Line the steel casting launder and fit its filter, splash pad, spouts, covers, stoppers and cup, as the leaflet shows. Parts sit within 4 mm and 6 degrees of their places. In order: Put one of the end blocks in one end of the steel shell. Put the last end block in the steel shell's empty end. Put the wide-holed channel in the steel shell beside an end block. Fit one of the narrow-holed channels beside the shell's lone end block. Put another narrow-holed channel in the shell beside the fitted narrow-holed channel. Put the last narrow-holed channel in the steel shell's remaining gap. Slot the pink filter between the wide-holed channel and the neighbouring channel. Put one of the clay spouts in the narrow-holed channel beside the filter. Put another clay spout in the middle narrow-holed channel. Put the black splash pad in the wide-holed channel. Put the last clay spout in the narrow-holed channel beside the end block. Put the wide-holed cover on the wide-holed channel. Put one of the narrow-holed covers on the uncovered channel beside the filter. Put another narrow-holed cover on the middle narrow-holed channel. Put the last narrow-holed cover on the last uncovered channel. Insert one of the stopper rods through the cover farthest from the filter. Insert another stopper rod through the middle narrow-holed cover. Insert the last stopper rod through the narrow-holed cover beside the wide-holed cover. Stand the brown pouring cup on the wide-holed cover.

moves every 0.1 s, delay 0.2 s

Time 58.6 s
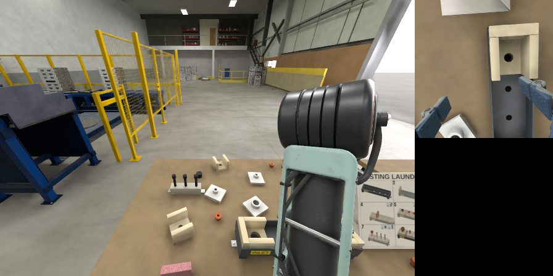C527 R607619345506600501525499403119e540512295

R468502540502481497500
R468502540503481497500
R468501540503481498500
R468502541502480498500
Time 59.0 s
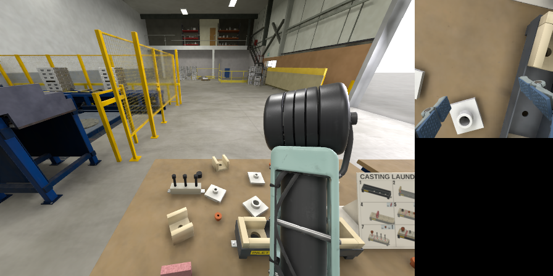C527 R594619360508600503548499412119e535513297

R468502540502481498500
R468502539503481498500e490508513
R469501540504481499500
R469501540503481499500
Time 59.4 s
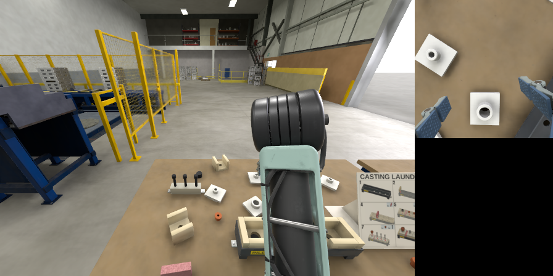C527 R578620380510599510574499432119e532516302

R469501540503481499500
R467502540504481499500
R468502540504481499500
R469501540504481499500
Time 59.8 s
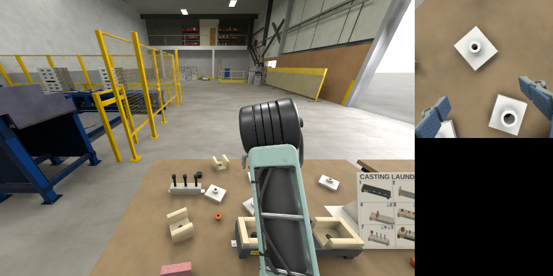C527 R565621397508598516590499456119e529521309

R469501540504481499500
R468501541504481500500
R468502540504481500500
R468503540504481500500
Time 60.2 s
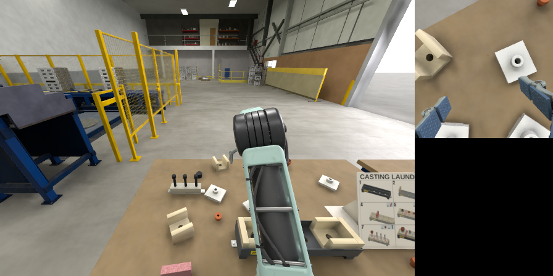C527 R550621414504597523599499484119e528527316

R469505540504481500500
R468508540504482501500
R470515538503485501500
R473521534503489501500
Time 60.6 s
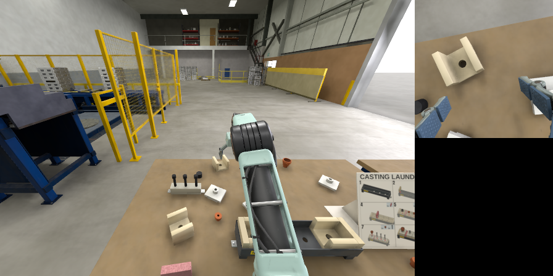C527 R536623432497596527599499513119e528538327

R483523522502494501500
R492519511
R498510504
R499503501501500500500
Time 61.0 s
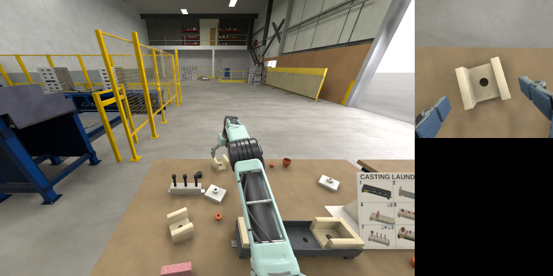C527 R525631445491595529596500530119e529556337

R500500500
hold
R501502501
R499509503
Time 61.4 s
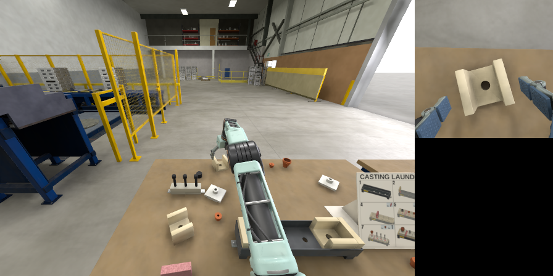C527 R524633446491595530595500530119e529558338

R498518505500500500488
R498521506
R499517506
R499509503
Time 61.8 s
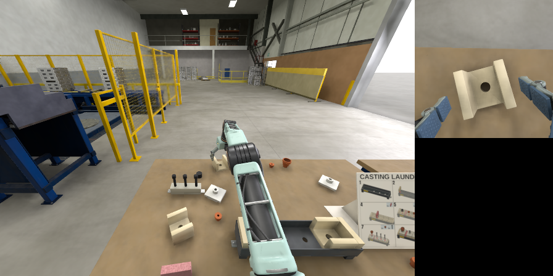C527 R524637447491595529595500530119e529561339

hold
hold
R500499500500500500475
hold
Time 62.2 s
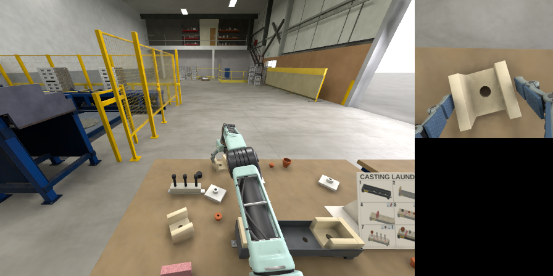C527 R524642448491595529595500530108e529565340

hold
hold
hold
hold
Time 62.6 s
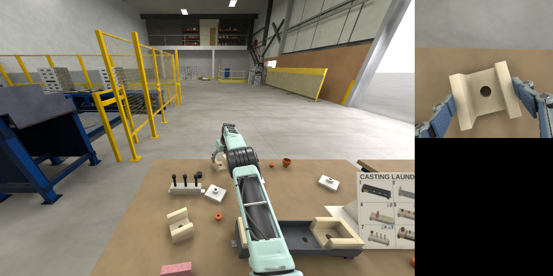C527 R523642448491595529595500530096e529565340

R502489497
R505477492500502500500
R513467479501507500500
R520467465500512500500e491442470
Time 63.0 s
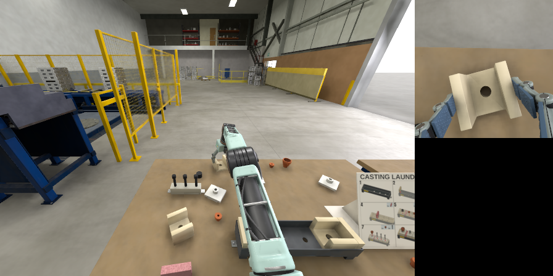C527 R524641448491595529595500530095e529564340

R524474458500516500500
R524481459499518500500
R524488459499519500500
R525490460499519500500
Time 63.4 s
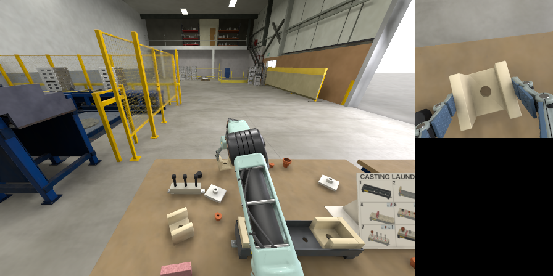C527 R531629436496595532599500514095e526541328

R525490458499519500500
R524490460499519500500
R524491459499519500500
R524491459499519500500
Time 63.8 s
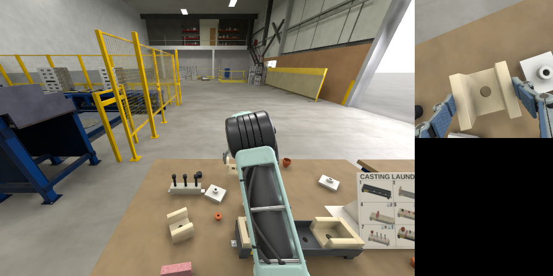C527 R541626420503595531599500489095e524527315

R524491460499519500500
R524492459499519500500
R524492459500519500500
R524491460499519500500e495488478
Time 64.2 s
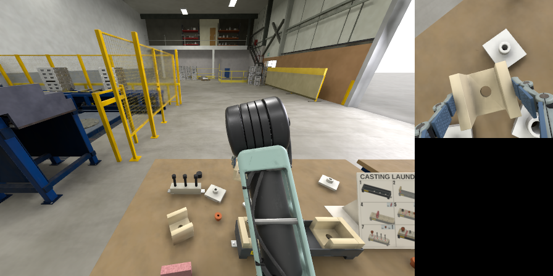C527 R553622400513595528591500458095e522518304

R524491460499519500500
R524491460499520500500
R524491458499520500500
R524491458499519500500
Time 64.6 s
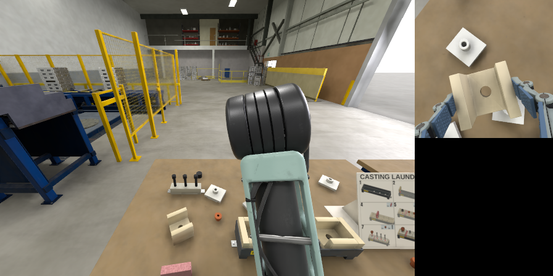C527 R563619383520595524575500434095e521513293

R524492458499519500500
R524491459499519500500
R524491460500519499500
R525491459499519499500
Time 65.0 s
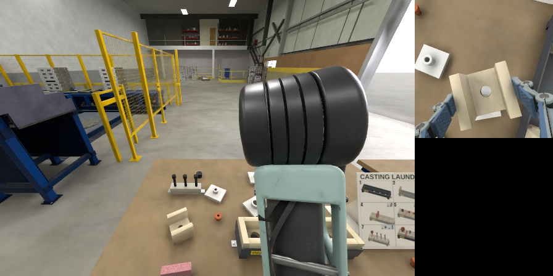C527 R574616365526595516553500415095e523508283

R524492459499519500500e511495480
R524494459499519500500
R525497456499519500500
R526501456500517500500
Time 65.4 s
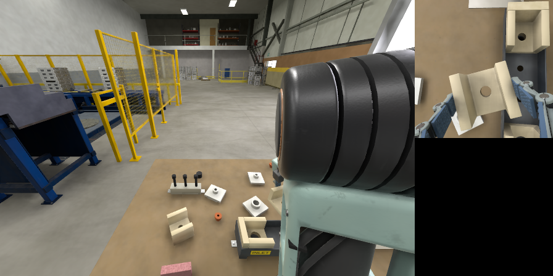C527 R585613348530595508527500404095e528505273

R522508463500512500500e535498473
R516513473500507500500e508500494
R507514485e484501513
R502512495e476502522
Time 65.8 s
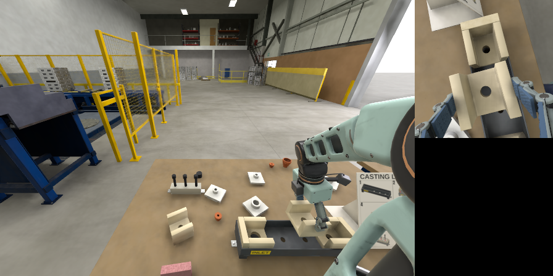C527 R594615331530595502503501400095e542503261

R502505500e478502519
Re491501509
R501498501e500501502
Re501501501
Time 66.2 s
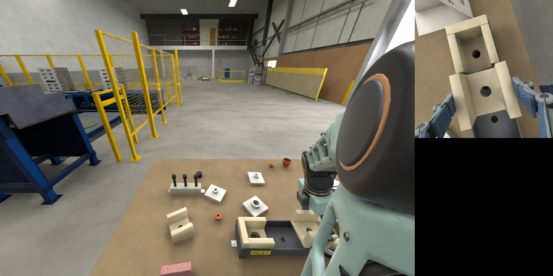C527 R598620326531595500500500400095e536503266

Re501501500
Re501500500
Re501500500
Re501501500
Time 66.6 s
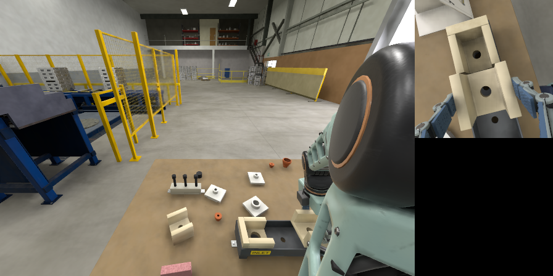C527 R598620326531595500500500400095e535503266

Re501501500
Re501501501
R501499501e498501504
R502500501e495502509
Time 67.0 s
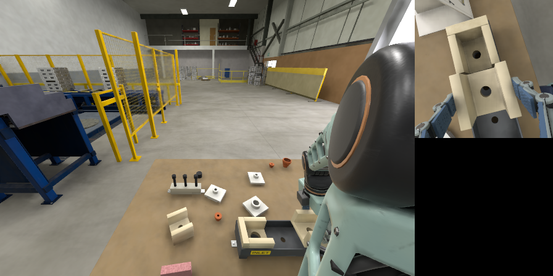C527 R598620326531595500500500400095e535503266

R503501502499500499500e494502510
R503502502
R502502501
R500503501
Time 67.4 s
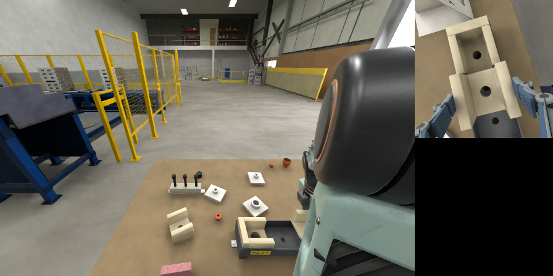C527 R598621326531595499500499400095e533504269

R500503500
R500504500
R500504500
R500504500
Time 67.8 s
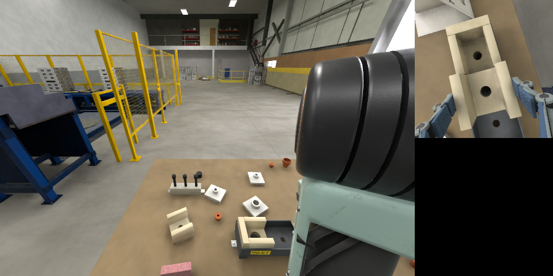C527 R599623327531595499500499400095e531504272

R500504500
R500504500
R500503500
R500503500
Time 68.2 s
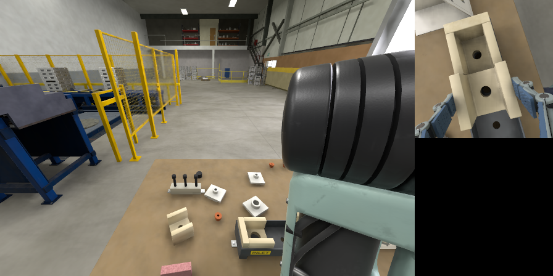C527 R599625326531595499500499400095e530505275

R500504500
R500504500
R500503501
R500504500
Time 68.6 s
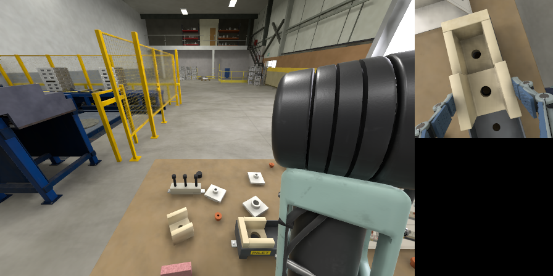C527 R599628326531595499500499400095e529506278

R500504500
R500504500
R500503500
R499504500
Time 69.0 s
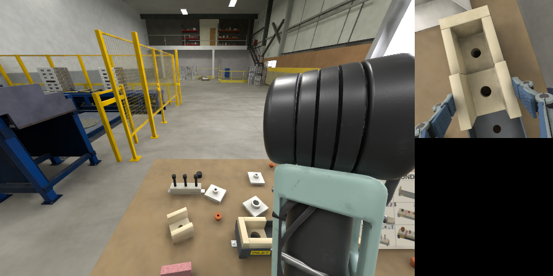C527 R599630326531595499500499400095e529507280

R499504500
R500503500
R500501500
hold
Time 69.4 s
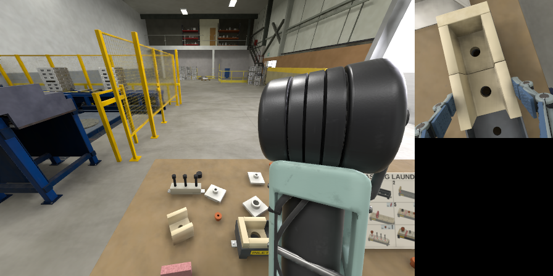C527 R599632326531595499500499400095e528507283

hold
R500498500
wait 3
R500500500500500500512
hold
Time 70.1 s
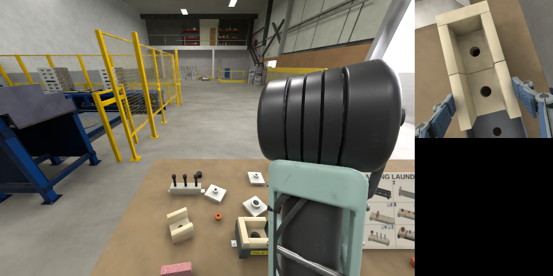C527 R599633326531595499500499400095e528507283

hold
hold
hold
hold
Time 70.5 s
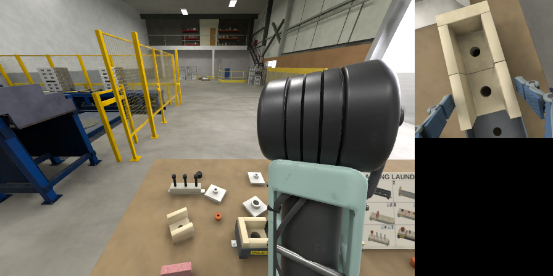C527 R599633327531595499500499400107e529507283

R500489500
R498477502500500500512
R487471511500499501500
R476472522500498502500
R465480530500497502500
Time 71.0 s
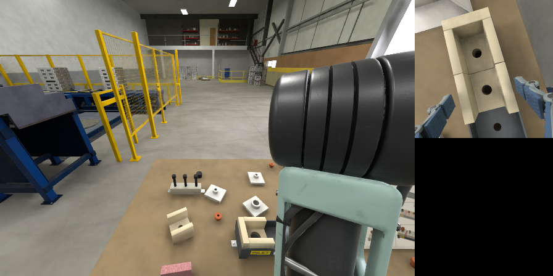C527 R598626327531595500501499400110e529506279

R459490533500495503500
R455497531499495504500
R452500529499494504500
R450502526500494504500
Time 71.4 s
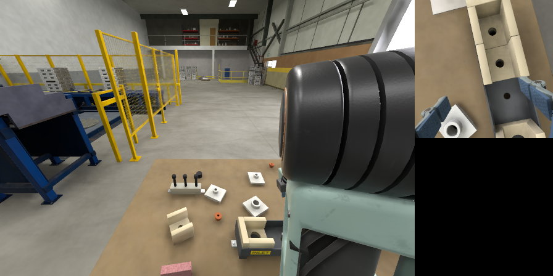C527 R583619340528596501506500400119e528505273

R449503523500494505500
R449503521500494505500
R448503517500495505500
R446502513500495505500
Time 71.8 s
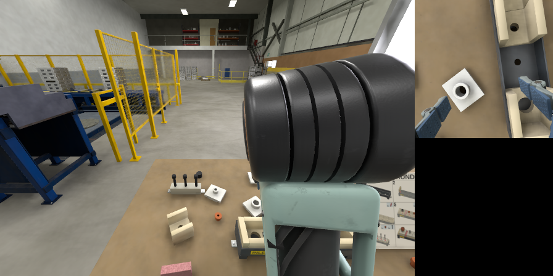C527 R561620351522598502515499401119e522506277

R446502510500494504500
R444502508500494504500e486503499
R445502504499494505500e486503499
R445502500499494505500
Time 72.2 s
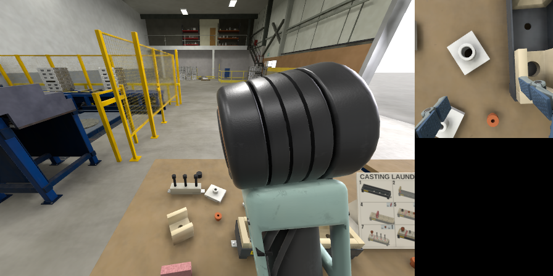C527 R538621356517599503523500403119e516508278

R446503497499494505500
R445503494499494505500
R447502491499495504500
R447502488499495504500
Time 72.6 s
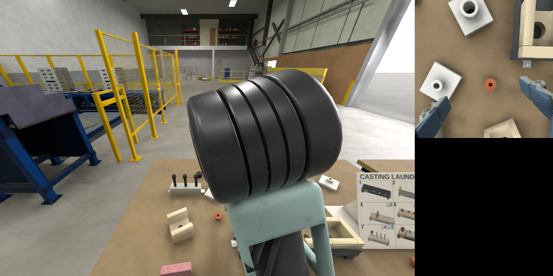C527 R517622356511599503530500405119e511509277

R447503485499494504500
R448506482498494504500
R450509480498495505500
R454514479499496504500
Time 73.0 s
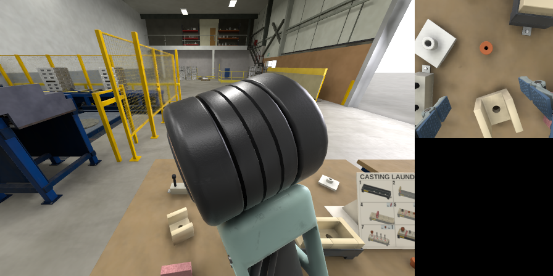C527 R491623349505600502539500408119e507510274

R462518480499497503500
R475520486
R488518493500499501500
R496510497
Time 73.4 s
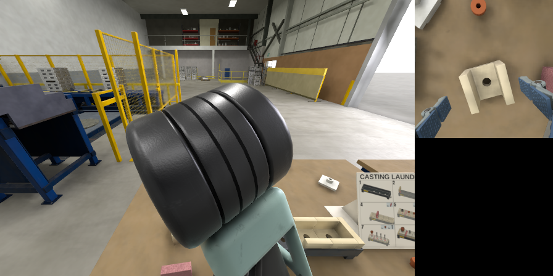C527 R473630341501600500544500410119e502511273

R500503499
hold
hold
R502509500e494503501
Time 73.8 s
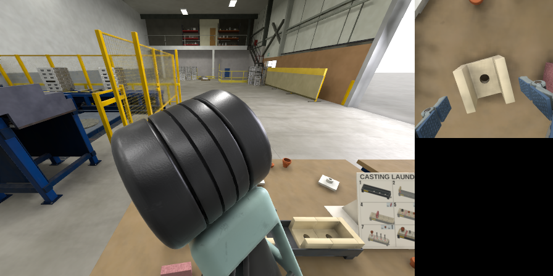C527 R471634339500600500545500410120e499512274

R504518499500500500488
R503520499
R502517500
R500509500
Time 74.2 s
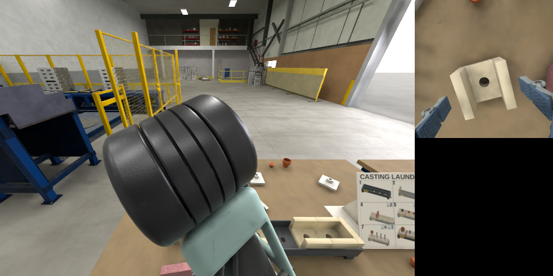C527 R472639339500600500545500411118e497514274

R500503500
hold
R500500500500500500475
hold
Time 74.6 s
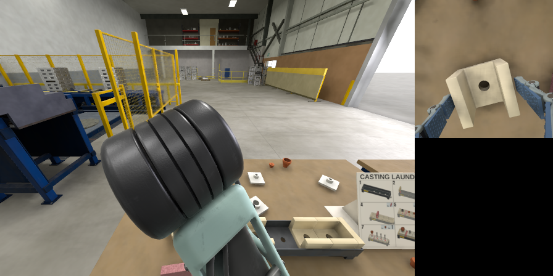C527 R472642339500600500545500410107e495515276

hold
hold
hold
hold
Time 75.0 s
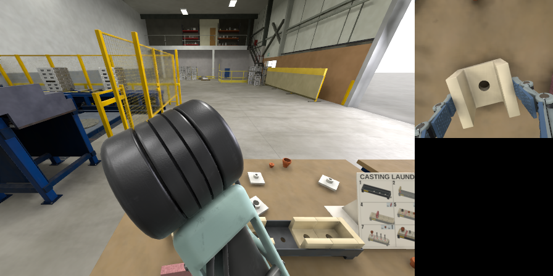C527 R472642339500600500545500410095e495515276

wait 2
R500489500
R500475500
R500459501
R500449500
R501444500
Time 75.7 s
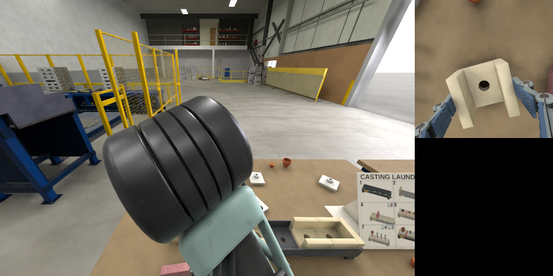C527 R472638339501600500545500410095e498513274

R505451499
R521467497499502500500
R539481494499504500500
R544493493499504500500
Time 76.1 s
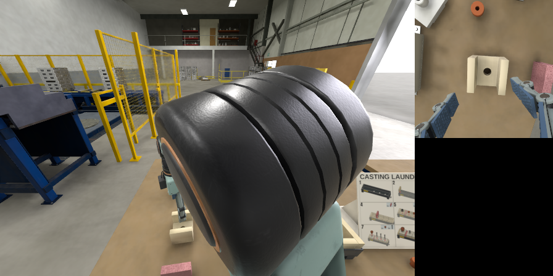C527 R473616339500600501545501411093e510507268

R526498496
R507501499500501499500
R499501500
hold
